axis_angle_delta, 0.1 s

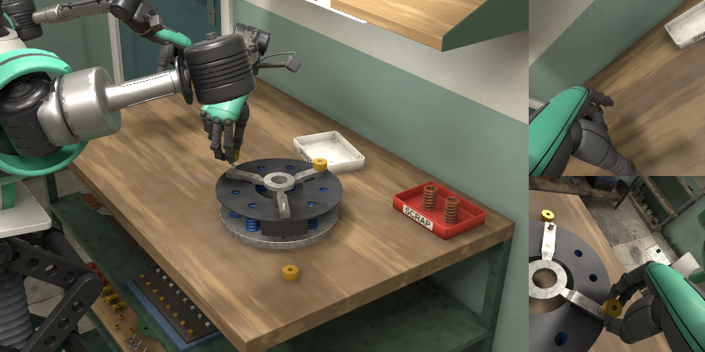R 424 -172 117, -2 0 -100, -87 -49 2, 18, tips 15 29 124, 24 63 126, 6 61 125, -10 43 56, -22 42 51. L 485 155 146, 0 -1 -100, -100 0 0, 72, tips 16 13 123, 15 -106 124, 6 -43 74, -10 -40 66, -22 -39 59. Base. Camera -248 -1308 796, 48 73 -48, 83 -55 0

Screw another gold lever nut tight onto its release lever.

right position: 0.3 -0.5 -0.5; rotation: -0.14 -0.05 0.99 6.8; gripper: 0.3; thumb: 0.3 2.0 -0.6; index: -0.2 -1.4 -0.5; middle: 0.0 -0.7 -0.3; ring: 0.0 0.0 0.0; little: 0.0 0.0 0.1
left position: 0.0 0.0 0.1; gripper: 7.2; thumb: 0.0 0.0 0.0; index: 0.0 0.0 0.0; middle: 0.0 0.0 0.0; ring: 0.0 0.0 0.0; little: 0.0 0.0 -0.1
base: 0.0 0.0 0.0
